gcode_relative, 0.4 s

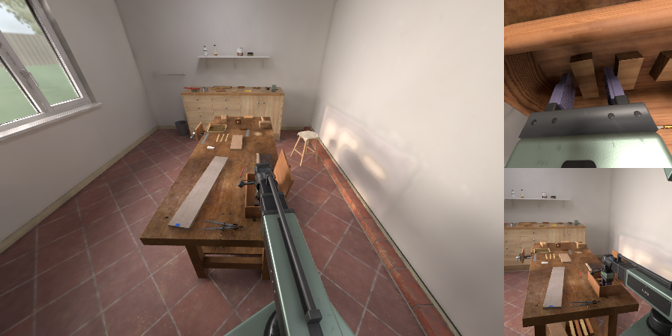R 534 -195 36, 0 0 -100, 90 -43 0, 49. Base. Camera 33 128 647, 72 -39 -57, -47 -88 0

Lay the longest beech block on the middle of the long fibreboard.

G91 G1 X0.0 Y0.0 Z-2.5
